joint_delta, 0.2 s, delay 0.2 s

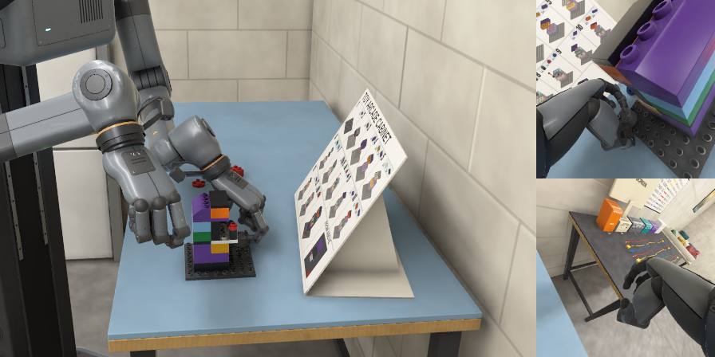R joints 0 34 -13 120 5 -86 55, 516 -331 193, 1 1 -100, 86 -52 0, 7, tips 17 29 107, 25 63 109, 6 43 74, -13 40 67. L joints 5 12 -51 92 -23 -68 65, 476 19 19, 1 1 -100, -100 -9 -1, 14, tips 17 -25 108, 26 -66 109, 6 -45 63, -14 -43 56. Torso joints 794. Base. Camera 954 -977 617, -36 85 -39, 92 40 2

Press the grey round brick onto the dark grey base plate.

R503500499496501501500501t500500500i500500500m500500500r500500501 L506499497483506509507486t504487495i499515493m500500500r500500500 B500500500
